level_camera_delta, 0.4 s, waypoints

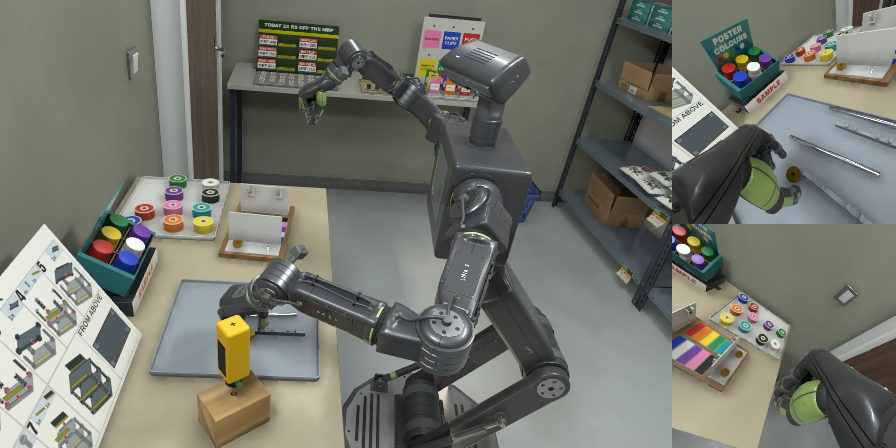R -26 531 1509, 1 100 -1, -100 1 7, 0, tips 14 38 123, 19 49 125, 7 44 69, -10 41 61, -21 40 55. L -114 750 861, 11 97 22, 89 0 -45, 27, tips 16 -18 125, 15 -76 125, 6 -43 74, -10 -41 66, -21 -39 59. Base. Camera 1652, 5 50 86, 100 -9 0

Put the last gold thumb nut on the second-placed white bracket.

R500500500t501504499i500502500m500500500r500500500l500500500 L499529502501500500500t500500500i500500500m500500500l501500499
